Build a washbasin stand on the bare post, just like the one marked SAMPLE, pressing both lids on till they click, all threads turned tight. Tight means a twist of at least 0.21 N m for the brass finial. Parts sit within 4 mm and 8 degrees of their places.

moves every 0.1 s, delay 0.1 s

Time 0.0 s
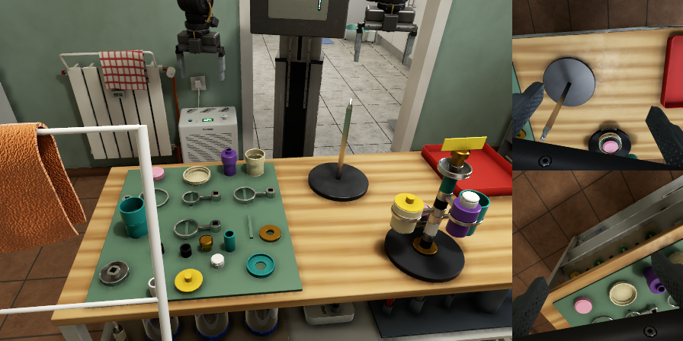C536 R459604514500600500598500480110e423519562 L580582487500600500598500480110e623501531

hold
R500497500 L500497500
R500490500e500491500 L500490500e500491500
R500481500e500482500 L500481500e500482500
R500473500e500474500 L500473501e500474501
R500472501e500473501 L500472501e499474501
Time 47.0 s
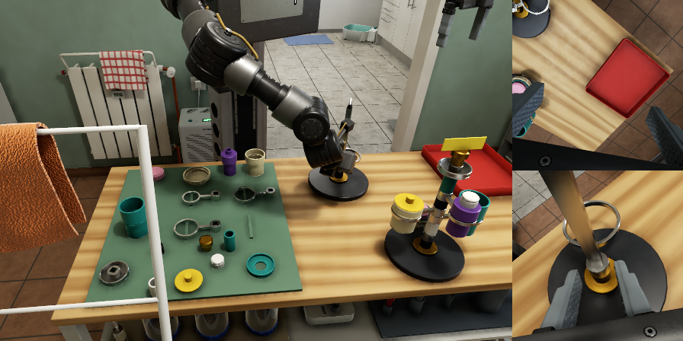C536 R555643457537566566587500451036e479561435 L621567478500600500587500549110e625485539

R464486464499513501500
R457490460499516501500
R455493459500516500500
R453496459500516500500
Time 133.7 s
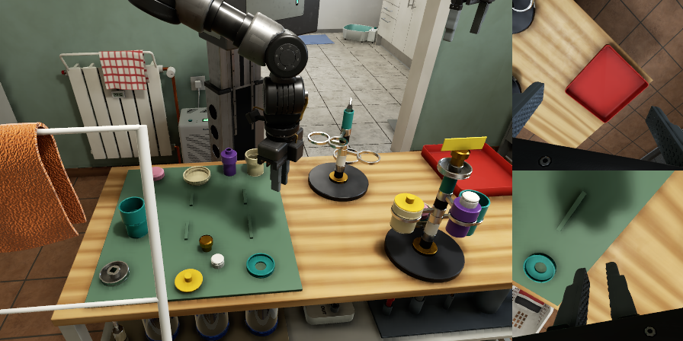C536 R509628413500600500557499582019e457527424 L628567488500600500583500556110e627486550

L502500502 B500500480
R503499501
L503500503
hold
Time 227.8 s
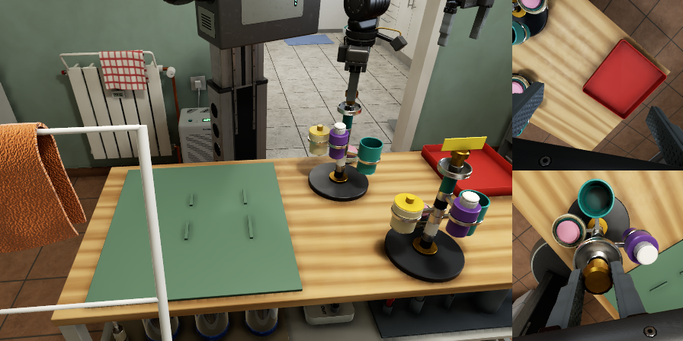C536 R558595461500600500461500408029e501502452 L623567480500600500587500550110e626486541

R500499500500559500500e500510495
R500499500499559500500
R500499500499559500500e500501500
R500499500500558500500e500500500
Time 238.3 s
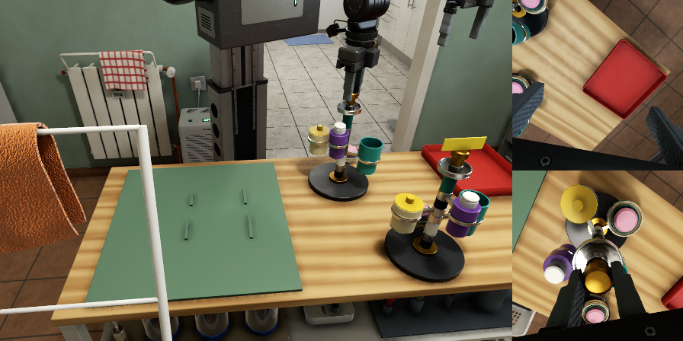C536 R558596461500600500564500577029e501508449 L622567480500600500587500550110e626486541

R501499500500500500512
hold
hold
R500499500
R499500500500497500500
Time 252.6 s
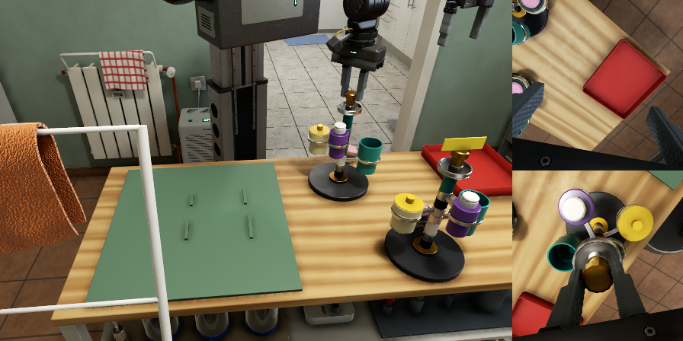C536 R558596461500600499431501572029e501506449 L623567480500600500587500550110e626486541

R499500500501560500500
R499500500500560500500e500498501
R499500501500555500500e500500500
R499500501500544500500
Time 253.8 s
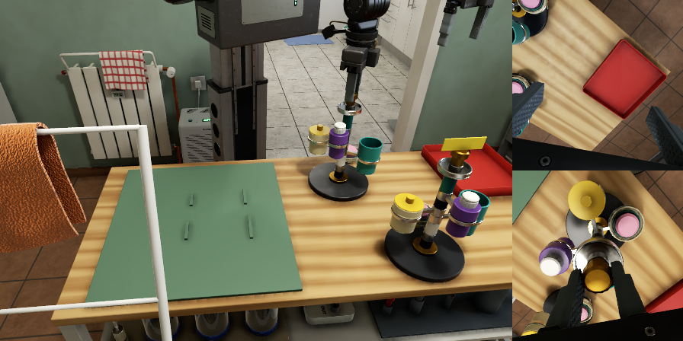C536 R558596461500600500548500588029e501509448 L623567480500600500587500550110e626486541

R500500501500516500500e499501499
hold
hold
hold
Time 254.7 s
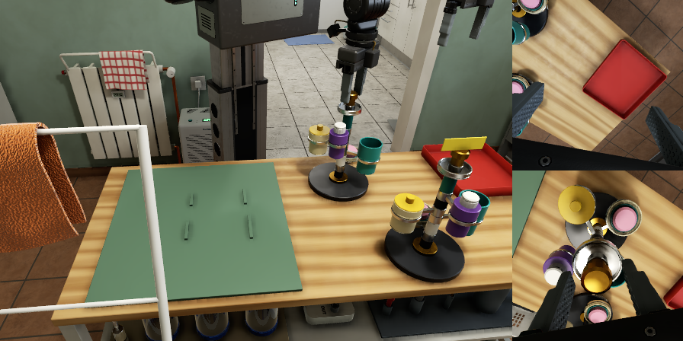C536 R558596462500600500567500575058e501510448 L623567480500600500587500550110e626486541

hold
R500498500
R500490500e498488504
R500480500e496477508
R498471501e494472509
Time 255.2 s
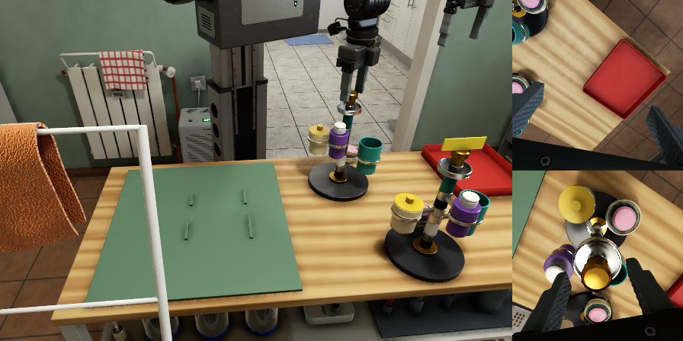C536 R558594461500600500567500575060e501508448 L623567479500600500587500550110e626486541

R496465503e492473508
R491461508e488470508
R486461513e483465510
R478467520e479468507
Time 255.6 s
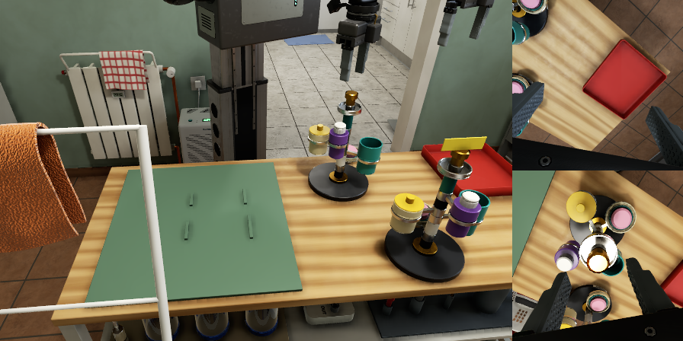C536 R556581463500600500567500574060e498498452 L623567480500600500587500550110e626486541

R473474526e481492493
R475484523e489521479
R485493512e497526481
R495500502501500501500
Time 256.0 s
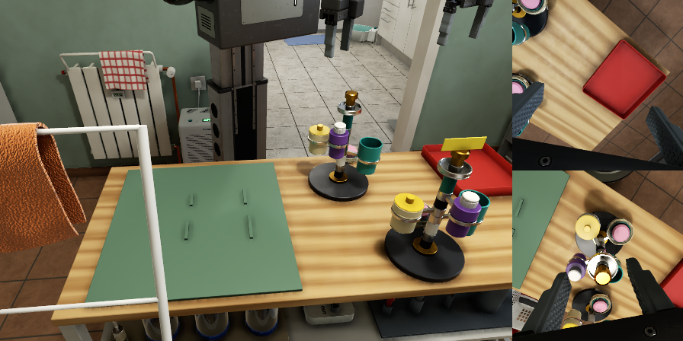C536 R547571472501600500567500575060e491493450 L622567480500600500587500550110e626486541

hold
hold
hold
hold
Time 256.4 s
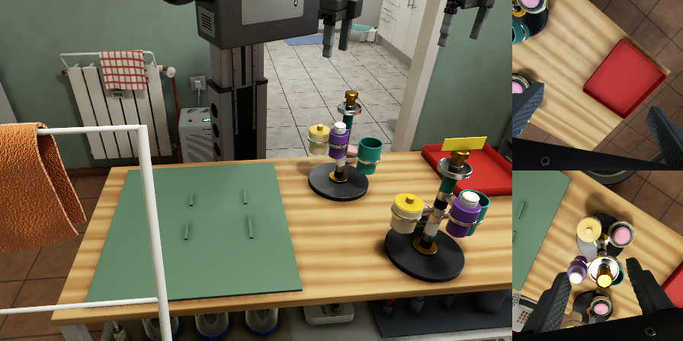C536 R547572472500600500567500575060e491497448 L623567480500600500587500550110e626486541

hold
hold
R500501499
hold
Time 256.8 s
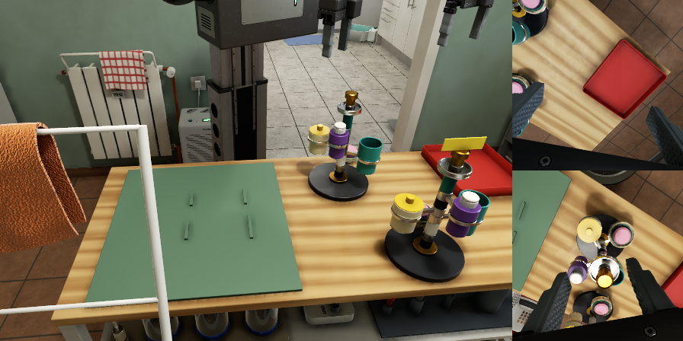C536 R546572472500600500567500575060e491497448 L622567480500600500587500550110e626486541

hold
R499500500
hold
hold
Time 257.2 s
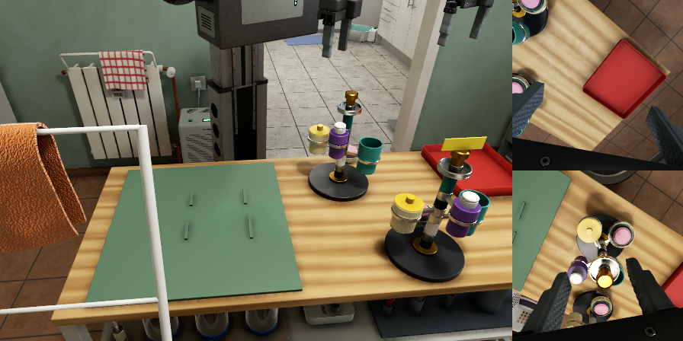C536 R546572472500600500567500575060e491497448 L623567480500600500587500550110e626486541

hold
hold
hold
hold
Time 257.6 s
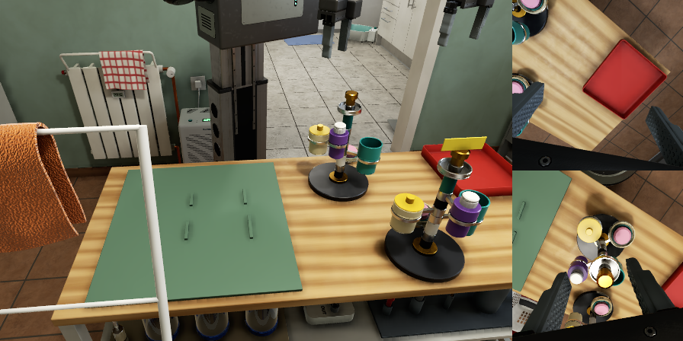C536 R546572472500600500567500575060e491497448 L623567480500600500587500550110e626486541

hold
hold
hold
hold
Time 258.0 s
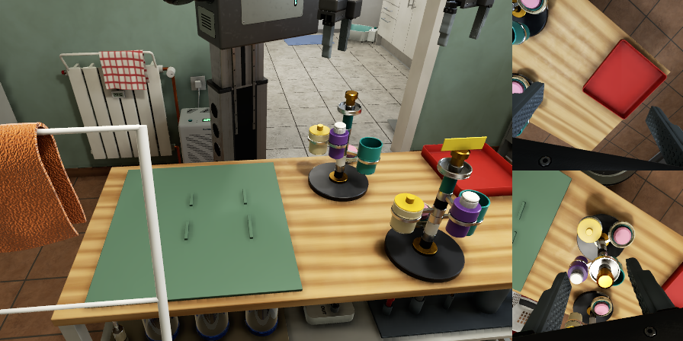C536 R546572472500600500567500575060e491497448 L623567480500600500587500550110e626486541

done
